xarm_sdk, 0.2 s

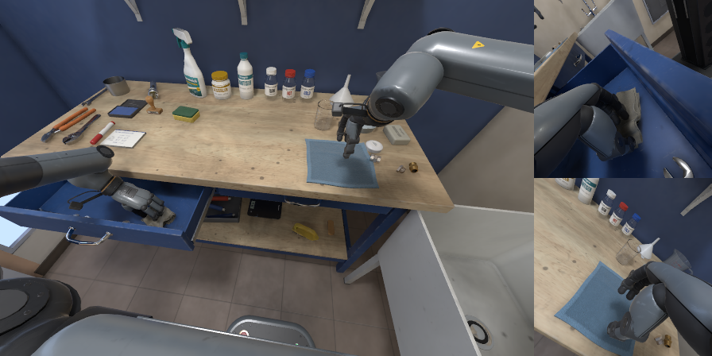R 558 -140 293, 0 -1 -100, 100 1 0, 50, tips 17 13 124, 26 79 125, 6 80 125, -16 80 121. L 417 471 18, 0 -3 -100, 0 100 -3, 30, tips 17 -25 123, 26 -70 124, 6 -73 123, -15 -69 121. Camera 126 10 627, 65 9 -76, 14 -99 0
right.set_servo_cartesian([557.9, -139.7, 293.1, -179.9, 0.3, 90.5])
right.set_gripper_position(439)
right.move_thumb(16.6, 13.3, 123.8)
right.move_index(26.5, 79.2, 124.7)
right.move_middle(5.6, 79.5, 124.5)
right.move_ring(-15.6, 80.1, 121.1)
left.set_servo_cartesian([416.7, 470.9, 18.4, -178.0, 0.3, 179.8])
left.set_gripper_position(263)
left.move_thumb(17.2, -25.1, 122.6)
left.move_index(25.7, -70.1, 123.8)
left.move_middle(5.6, -72.6, 123.5)
left.move_ring(-14.6, -69.2, 121.2)

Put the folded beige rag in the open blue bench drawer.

right.set_servo_cartesian([558.6, -138.9, 293.1, -179.9, 0.3, 90.4])
right.move_thumb(16.2, 13.6, 123.6)
right.move_index(26.9, 79.3, 124.7)
right.move_ring(-15.9, 80.4, 121.1)
left.set_servo_cartesian([416.1, 471.3, 15.1, -178.0, 0.0, 179.8])
left.set_gripper_position(156)
left.move_thumb(17.7, -33.5, 120.6)
left.move_index(24.9, -65.5, 123.0)
left.move_middle(5.6, -69.6, 123.5)
left.move_ring(-14.1, -67.9, 121.1)
